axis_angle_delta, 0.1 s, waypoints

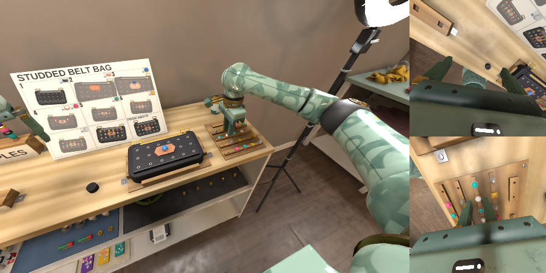R 555 -280 892, 0 1 -100, 100 0 0, 24. L 563 309 1021, 0 0 -100, 35 -94 0, 110. Base. Camera 184 -30 1281, 67 -27 -70, -37 -93 0

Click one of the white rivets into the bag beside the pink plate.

right position: 0.0 0.0 0.0; rotation: 0.06 -0.96 -0.29 0.4
left position: 0.0 0.0 0.0
base: 0.0 0.0 0.0
